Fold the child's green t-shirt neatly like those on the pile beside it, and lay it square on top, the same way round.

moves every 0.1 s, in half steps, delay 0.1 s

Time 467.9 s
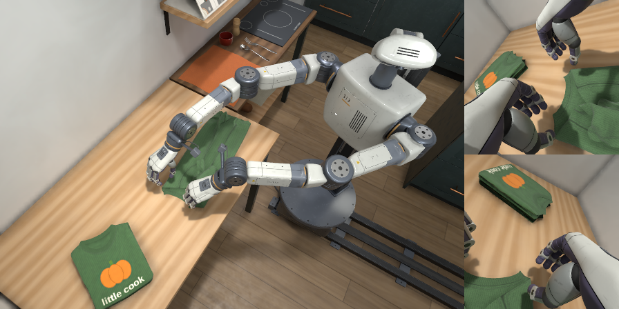C556 R458761400502599489421495439034t515522625i521572626m504571625r487572622l472574609e530716483 L490760383494599509597503524034t515478624i521429625m504428625r488428621l472426609e598718386

R500530498 L498532498502486500500e498506502
R500532500 L498536498502484500500
R500534500 L498538498500484502500
R500534500 L498538498500484502500
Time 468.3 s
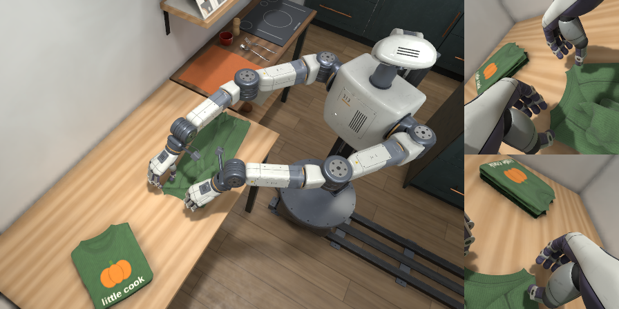C556 R458766400502599489421495439034t515522625i521572626m504571625r487572622l472574609e530718482 L489765383494599510595503532034t515478624i521429625m504428625r488428621l472426609e598719387

R500532498 L498534498500484500500
R500528498 L498528498500486500500
R500520500 L500524498500490500500
R500510500 L500514500
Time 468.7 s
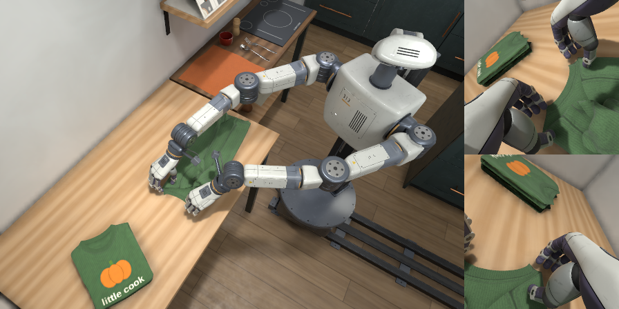C556 R458773400502599489421495439034t515522625i521572626m504571625r487572622l472574609e531722481 L489773382492599509590504544034t515478624i521429625m504428625r488428621l472426609e598723388

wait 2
L500500500
hold
R500504500 L500502500
R500508500 L500506500
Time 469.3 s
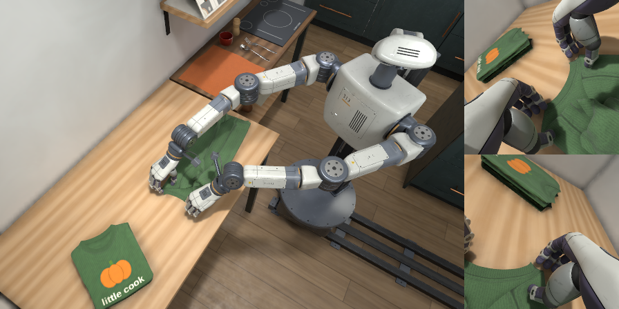C556 R458774400502599489421495439034t515522625i521572626m504571625r487572622l472574609e531722481 L489774383492599509589504545034t515478624i521429625m504428625r488428621l472426609e598723389

R500512500 L498510500
R500512498 L498514500
R500512498 L498512500
R502512498t500501500 L500512500
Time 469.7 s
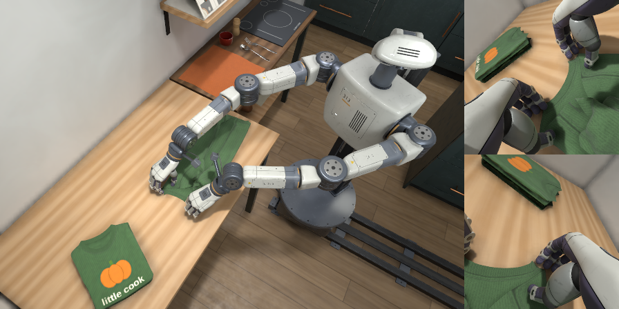C556 R458775400502599489421495440035t515522625i521572626m504571625r487572622l472574609e531723481 L488775383491599509589504544034t515478624i521429625m504428625r488428621l472426609e597724390

hold
L498510500t501501501
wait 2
L498512498t501502501
Rt501499500
hold
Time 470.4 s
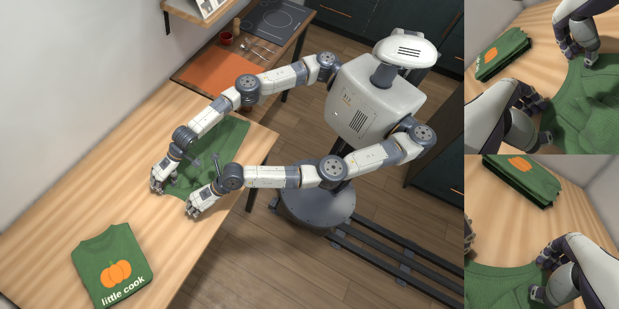C556 R458776400502599489420495440033t514523624i521572626m504571625r487572622l472574609e531723480 L489775383491599509590504544033t515477625i521429625m504428625r488428621l472426609e597724390

Rt502499500 L498510500t501503500
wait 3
Rt501504500i500493499m500495500r500494500l500495500 Lt501497501i500505500m500504500r500504500l500506500
Lt500497500
Ri500494500m500495500r500494500l500495500 L498512498t500496500i500505500m500504500r500504500l500505500
Rt500504500i500496500m500495500r500494500l500495500 L498512498t500495500i500505500m500504500r500504500l500505500
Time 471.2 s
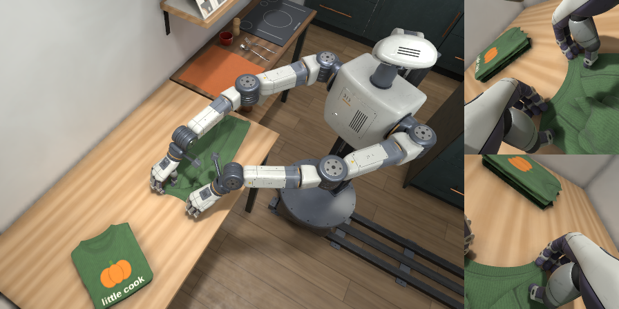C556 R458776400502599489421495440027t515524624i521565625m504567625r487567622l472569609e531723480 L489775383492599509590504544028t515476624i521433625m504432625r488431621l472431609e597724390

Ri500496500m500495500r500494500l500495500 Li500505500m500504500r500504500l500505500
Rt500504500i500495500m500495500r500494500l500495500 L498512498500498500500t501495500i500505500m500504500r500504500l500505500
Rt500504500i500496500m500495500r500494500l500495500 Lt501494500i500505500m500505500r500504500l500505500
Rt500505500i500495500m500495500r500494500l500495500 Li500505500m500505500r500504500l500505500
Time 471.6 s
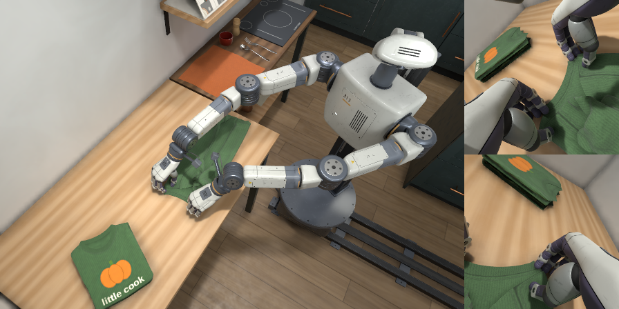C556 R458776400502599489421495440020t515526624i521561625m504562625r487561622l472564609e531723481 L489775383491599509589504545021t515473625i521438625m504436625r488436621l472436609e597724390

R496512499t500505500i500495500m500495500r500494500l500495500 Lt500494500i500506500m500505500r500504500l501505500
Rt500506500i500495500m500495500r500494500l500495500 L497510496t500494500i500506500m500505500r500504500l501505500
Rt500506500i500495500m500494500r500494500l500495500 Lt500494500i500506500m500505500r500504500l500505500
Rt500507500i500495500m500494500r500494499l501495500 L495512497t500493499i500507499m500505500r500504500l500505500
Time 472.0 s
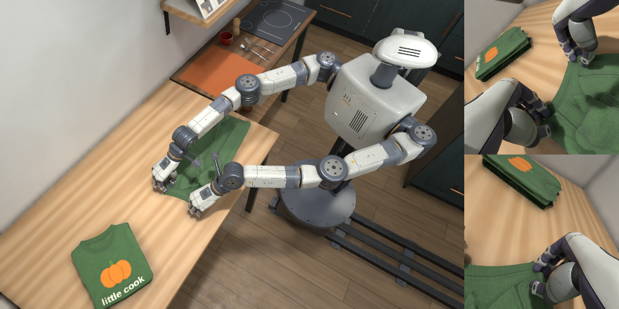C556 R458776400502599489420495440010t515530625i521555626m504555626r487552622l472557609e531723480 L489775383491599509589504545008t515467625i521445626m504443625r488441621l473443609e597724390

Rt500507500i500495500m500494500l501495500 Lt499493499i500507499m500505500r500504500l500505500
Rt500508499i500494498m500494499l500495500 Lt499493500i500506499m500505500r500504500l500505500
Rt500508498i499496499m500497499l500496500 Lt499499500m500505500r500504500l500504500
Rt502520493i499491496m501494497 Lm500506500r500504500
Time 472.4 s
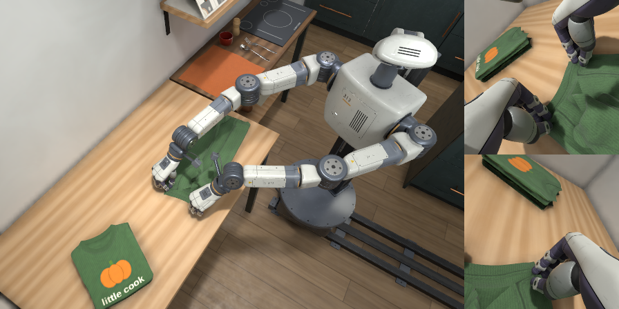C556 R458775400502599489421495440000t515534625i521549625m504550626r487547621l472551609e531723480 L489775383491599509589504545000t515463625i522449626m504447626r488446621l472449609e597724390

R498512498t503531487i498486494m501491495 Lt500488496i499505498m500503498r500506500
Rt504533485i498483492m501490495 L500512498t501476492i498510496m500504497
Lt503466486i498515493m501506495
Lt504465484i498517492m501507496
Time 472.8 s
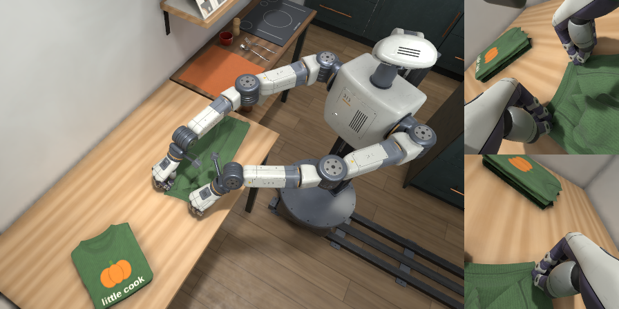C556 R458776399502599489421495439000t515540624i521546624m503550626r487547621l472549609e531723481 L488775383491599509589504545000t515463625i521451625m504451625r488452622l472451609e597724390

R498510498
hold
R498512498
hold
L498512498
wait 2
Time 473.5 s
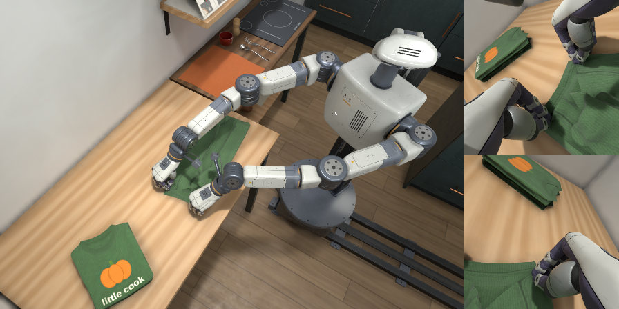C556 R458776399502599489421494440000t515540624i520547624m504549626r487547621l472549609e531723480 L489776383491599509589504545000t514458624i521451625m505449625r488453621l472451609e597724390

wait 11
R498500500 L498500500
R499488504500500500500 L500488502
R501474506498500500500 L501474506500500500500
R504460512t504528487 L506460509498500502500t506475487
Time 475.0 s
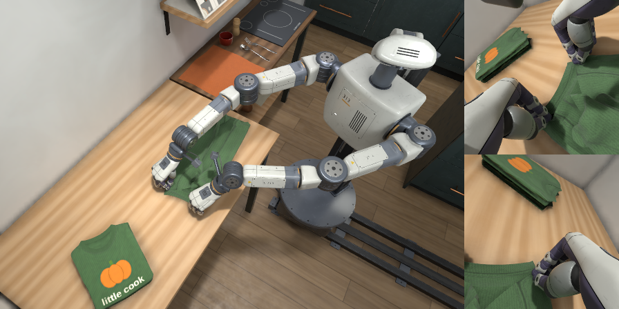C556 R458774400502599488420494440000t514540624i520547625m504550626r487547621l472549609e530722483 L488773384491599509589504545000t512453623i521451625m505450625r488453621l472451609e598723388

R509452515496500501500 L509452517
R509450519496500503500 L511452516498502502500
R510450523496500503500 L510450523498502502500
R511448527496500503500 L513446526496502503500
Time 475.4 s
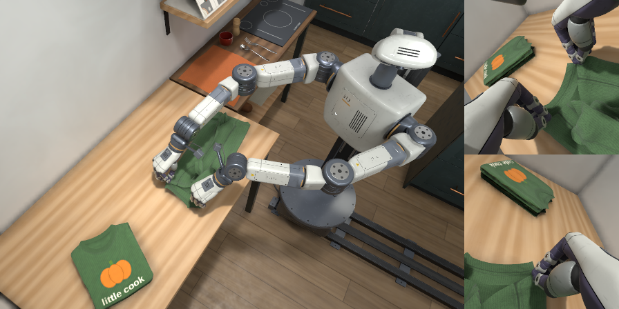C556 R460764403500599486421492440000t514541624i520547625m504550626r487547621l472549609e527717492 L490763387489599508589506544000t512453623i521451625m505449626r488453621l472451609e600718383

R515446532494500503500 L516446534495502505500
R518444537494500503500 L518444537495502505500t504486494i499509496m500506497r500496500l500496500
R521446543492500503500 L521448543495502505500e509464482
R520448547492500503500 L522448547495502505500t504485494
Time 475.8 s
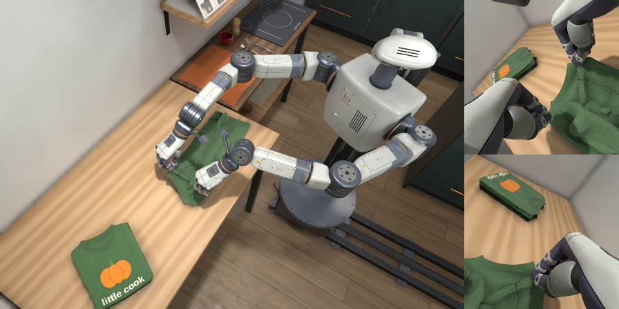C556 R463754410498598483421488440000t514541624i520547625m504550626r487547621l472549609e525713502 L493753393486599504590510543000t513453623i521450626m504449626r488451621l472449609e602714379

R523452553491500506500 L525452553495502505500t504488495i499509496m500505497
R525454555491500506500 L526454557493502505500t503495498i500505498m500503499
R528462556491500506500 L526460559493502507500t502501500i501501500m500501500
R526466557491500506500 L528466558493502507500t502502500
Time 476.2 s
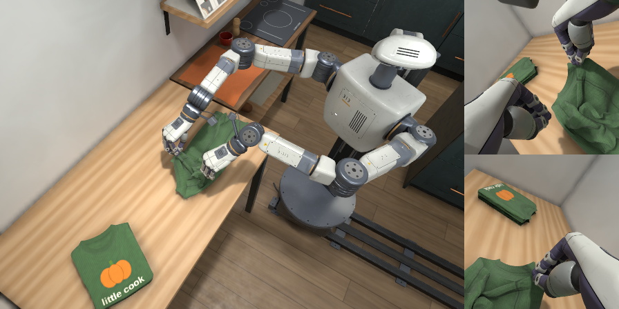C556 R468744420494597476421481442000t514541624i520547625m504550626r487547621l472549609e525710519 L498743404482598500590516541000t513454623i522449626m503449626r488449621l472447609e604708377

R526470559491500506500 L528472558493502507500m500500499
R526474557491500506500 L528476558493502505500e499472508
R525480555491500506500 L526480559493502505500t501499499m500501499e498478511
R525486553492500503500 L525484555493502505500e498482511
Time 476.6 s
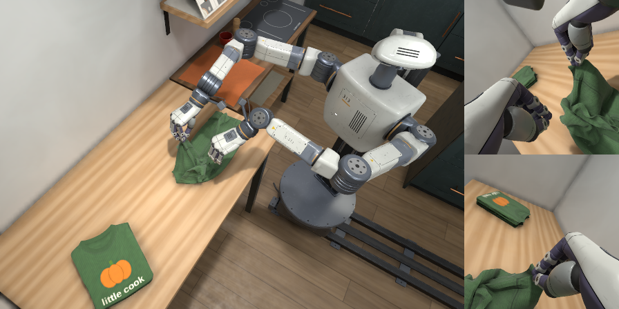C556 R473737433488594469422472444000t514541624i520547625m504550626r487547621l472549609e530710538 L505737417476597495589524539000t513456623i522449626m503449625r488449621l472447609e604702377

R522492549492500503500 L524490549493502505500
R519494543492500503500 L521492543495502505500
R519496539494500503500 L519496539495502505500
R515496532496500503500 L516496534
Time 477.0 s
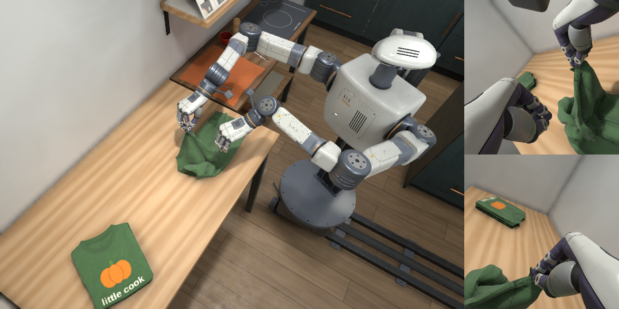C556 R477736441486593465423467445000t514541624i520547625m504550626r487547621l472549609e533711547 L509735426473596491588529537000t513457623i522449626m503449625r488449621l472447609e603700379

R509498519 L510498521498502502500
R503500506498500500500
L500502498500500500500
R500500498500500500500
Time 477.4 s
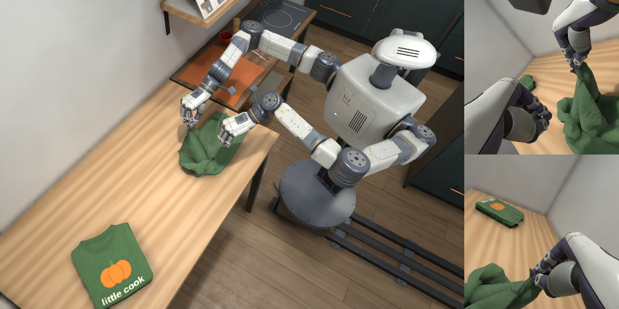C556 R479735444485592463423466446000t514541624i520547625m504550626r487547621l472549609e536712552 L511735429471595490588531536000t513457623i522449626m503449625r488449621l472447609e603700380

hold
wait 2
Lm501501500
hold
hold
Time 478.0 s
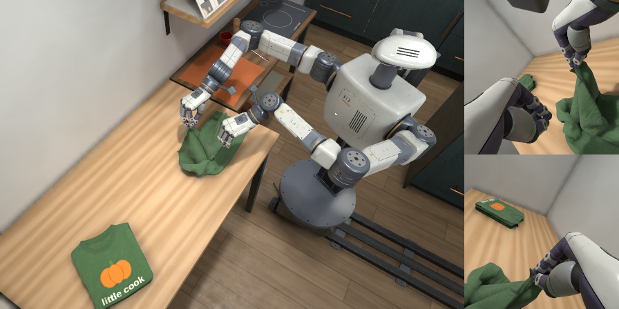C556 R479735444485592463423466446000t514541624i520547625m504550626r487547621l472549609e536712552 L510735429471595490588530536000t513457623i522449626m504449626r488449621l472447609e603700381

hold
R500500498 L500500498
R501500494 L501500494 B500500498
R502500489500498500500 L502500489500498500500 B500500495
R501500484 L504500487500496500500 B500500493
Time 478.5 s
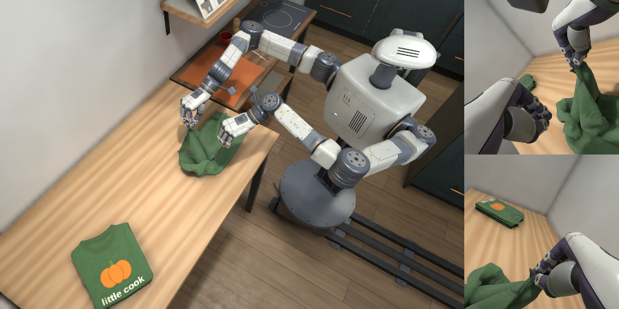C556 R479735444485592463423466446000t514541624i520547625m504550626r487547621l472549609e536712552 L510735429471595490588530536000t514457623i522449626m504449626r488449621l472447609e603700380

R503500479500496500500 L506500485 B500500492
R504500475500496500500 L507500481500496500500 B500500491
R507500470500494500500 L508500476500496500500 B500500489
R507500466500494500500 L510500472500494500500e511492484 B500500487
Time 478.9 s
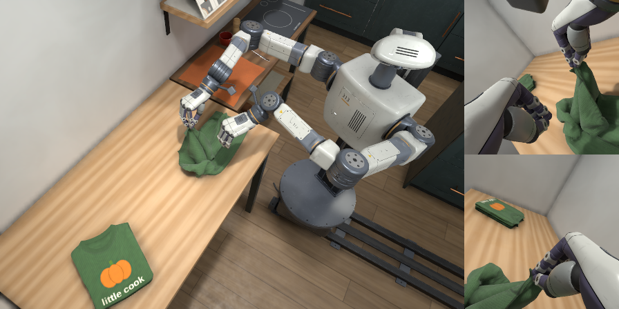C556 R479735444485592463423466446000t514541624i520547625m504550626r487547621l472549609e536712552 L510735429471595490588530536000t514457623i522449626m504449626r488449621l472447609e602700379

R508500462500494500500 L511500470500494500500 B500500485
R507500458500494500500e487492472 L512498465500492500500 B500500483
R509500454500492500500 L514500461500492500500 B500500482
R510500452500492500500 L513502459500492500500 B500500481
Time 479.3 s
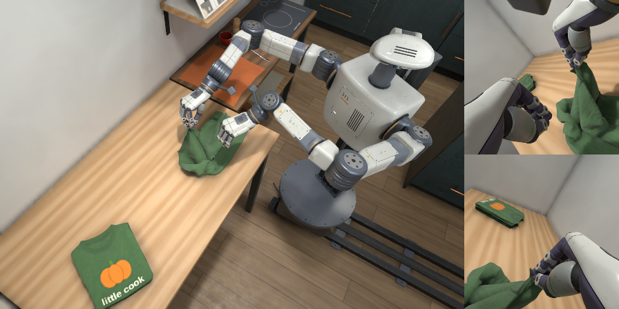C556 R479735444485592463423466446000t514541624i520547625m504550626r487547621l472549609e536711552 L510735429471595490588531536000t514457623i522449626m504449626r488449621l472447609e600699378

R512502449500492500500 L513502459500492500500 B500500480
R511500445500492500500 L515500457500492498500 B500500479
R511500445500492500500 L517500455500492498500 B500500478
R510500441500490500500 L518500450500490500500 B500500477
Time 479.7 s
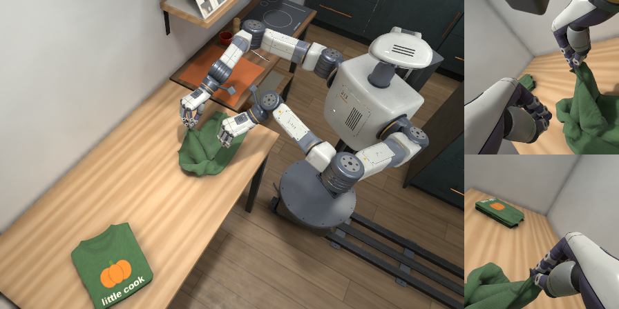C556 R479735444485592463423466446000t514541624i520547625m504550626r487547621l472549609e537711551 L510735429472595490588530536000t514457623i522449626m504449626r488449621l472447609e597699376

R512500439500490500500 L518500450500490500500e521492470 B500500477
R512498439500490500500 L518500450500490500500 B500500476
R512498439498490502500 L518500450500490500500 B500500476
R514500437498490502500 L518500448500490500500 B500500475
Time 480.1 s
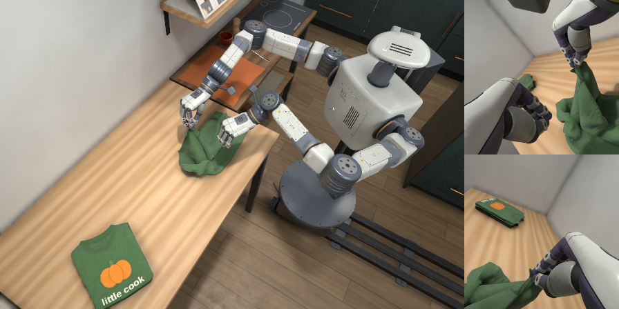C556 R479735444485592464423466446000t514541624i520547625m504550626r487547621l472549609e539710551 L511735429471595490588530536000t514457623i522449626m504449626r488449621l472447609e594698374

R514500437500490500500 L516500449500490500500 B500500475
R514500437500490500500 L518500448500490500500 B500500475
R512500439500490500500 L518500450500490500500 B500500476
R512500439500490500500e486492454 L518500450500490500500e522494472 B500500476
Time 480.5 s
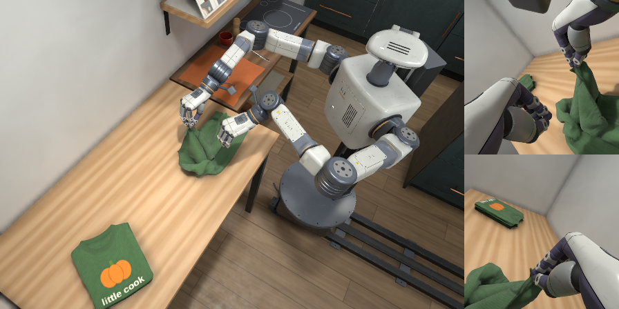C556 R479735444484592463423465446000t514541624i520547625m504550626r487547621l472549609e541710550 L510735429471595490588530535000t514457623i522449626m504449626r488449621l472447609e591699371

R510500441500490500500 L516500451500490500500 B500500477
R511500443500490500500 L516500453498490500500 B500500478
R511500443500492500500 L517500455500490500500 B500500478
R511500447500492500500 L515500457500492498500 B500500479
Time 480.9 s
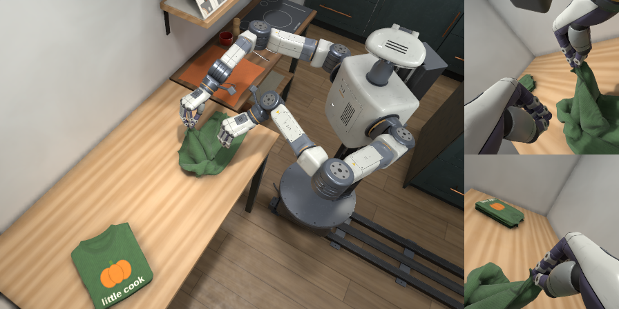C556 R479735445485592463423466446000t514541624i520547625m504550626r487547621l472549609e544709548 L510735429471595490588531536000t514457623i522449626m504449626r488449621l472447609e587699369

R510500450500492500500 L513500459500492498500 B500500480
R510500452500492500500 L514500461500492500500 B500500481
R509500456500492500500 L512500465500492500500 B500500483
R508500460500494500500 L511500468500494500500e517496479 B500500484
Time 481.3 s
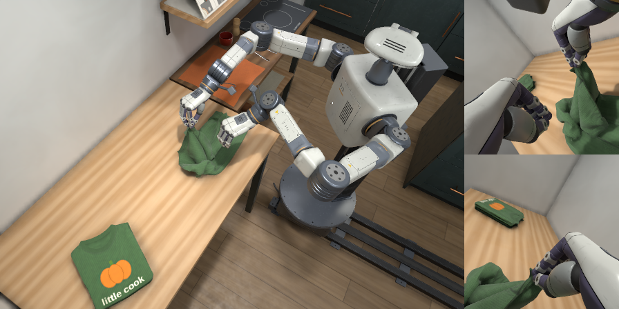C556 R479735445485592463423466446000t514541624i520547625m504550626r487547621l472549609e545709547 L510735429471595490588530536000t514457623i522449626m504449626r488449621l472447609e585699369

R506500464500494500500 L509500470500494500500e515494481 B500500486
R507500468 L510500474500494500500 B500500488
R506500473500496500500 L508500476t500499500 B500500489
R504500477500496500500 L507500481500496500500 B500500490
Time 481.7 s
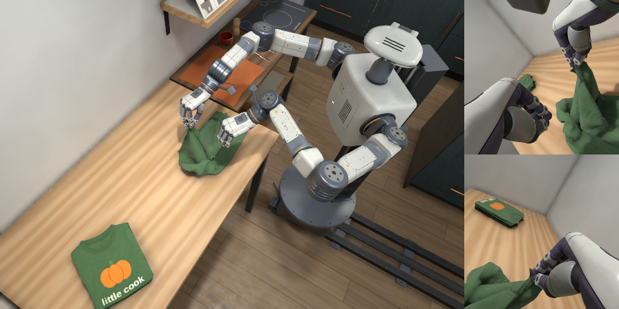C556 R479735445485592463423466446000t514541624i520547625m504550626r487547621l472549609e547709546 L510735429471595490588530536000t514457623i522449626m504449626r488449621l472447609e583699368

R503500481 L506500485 B500500492
R504500485500498500500 L504500489500498500500 B500500495
R502500489 L503500491 B500500497
hold
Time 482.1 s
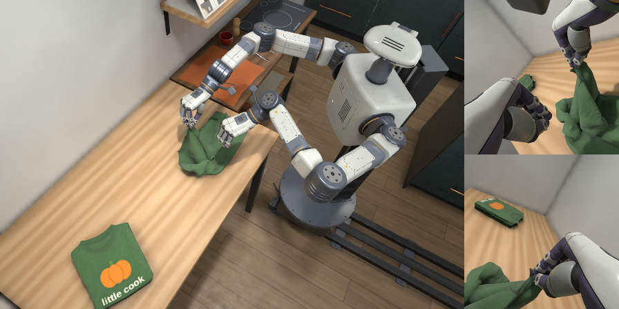C556 R479735445485592464423466446000t514541624i520547625m504550626r487547621l472549609e548709546 L510735429471595490588530536000t513457623i522449626m504449626r488449621l472447609e582699367

hold
hold
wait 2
L498498488502506500500t500501499i500499500m500500499r499499501l500499500
L498496476502512498500t500511501i501487503m499490501r499491501l498491501
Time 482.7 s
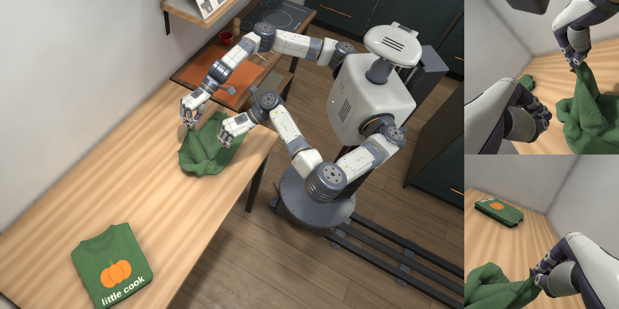C556 R479735445485592464423466446000t514541624i520547625m504550626r487547621l472549609e548709546 L510735429471595490589530535000t513457623i522449626m504449626r488449621l472447609e582699367

L496494466502518498500t500525501i502476502m499479501r500481501l498481502
L496492464504520497500t501529501i501472500m500476501r500478500l501473500
L495492460504522499500i499482499m501485499r501479499l502480499
L493492457504524497500t501510500i498489498m501489499l501489498
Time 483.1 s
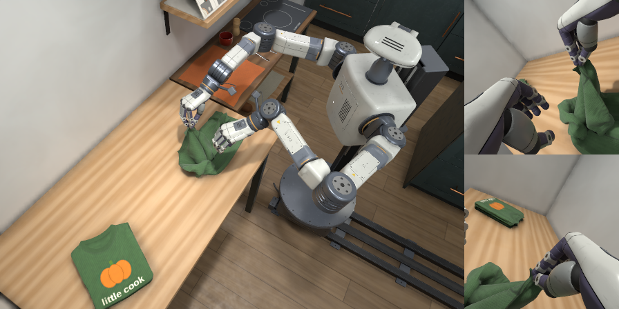C556 R479735445485592464423466446000t514541624i520547625m504550626r487547621l472549609e548709546 L509733422472596497593528522046t514485624i523423627m504426626r487425622l472421610e590701357

L492494453506526497500i499496499m500494499l500496499
L489494449506528497500
L489496447506530497500t500499500i499500499e547508464
L485494448506532497500
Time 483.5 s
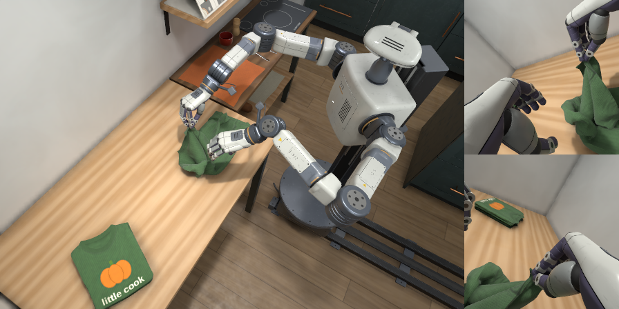C556 R479735445485592464423466446000t514541624i520547625m504550626r487547621l472549609e548709546 L508732413474597504596526506054t514488624i522419626m504420625r488419621l472417609e597704351

R500500500 L483496448505532495500t501499500
L481500448505532495500
L477504447506532497500
L473508448506534497500
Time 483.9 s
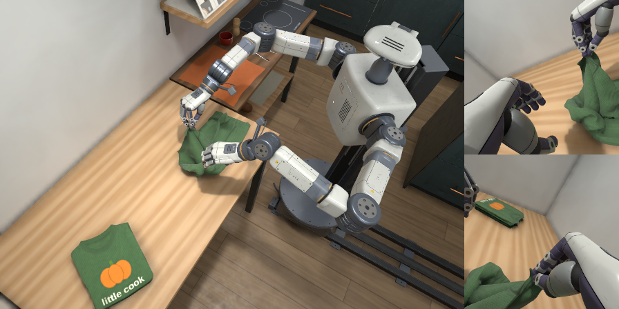C556 R479735445485592464423466446000t514541624i520547625m504550626r487547621l472549609e548709546 L504732401480597514596522483053t515487624i521419625m504420625r488419621l472417609e605707345

L472510452506534497500
L470512456506532497500
L469514459504530497500
L469514461504530497500
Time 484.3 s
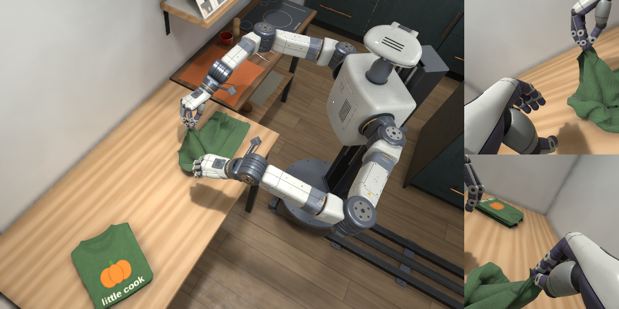C556 R479735444485592464423466446000t514541624i520547625m504550626r487547621l472549609e548709546 L498734392487597522590521462053t515487624i521419625m504420625r488419621l472417609e601711347

L470516465504528497500
L472514466504526497500
L475514470504524497500
L475514472504522497500
